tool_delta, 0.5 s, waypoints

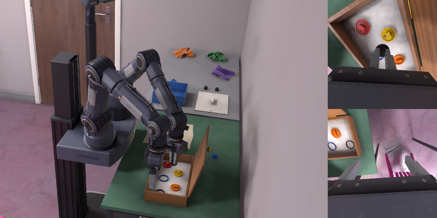R 29 936 1173, 0 100 0, -17 0 -99, 110. L 118 1093 1493, 0 100 0, 77 0 -64, 12. Base. Camera 1968, 3 48 88, 100 -7 0

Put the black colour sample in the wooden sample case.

R500500500 L368540518500500500488 B500500500
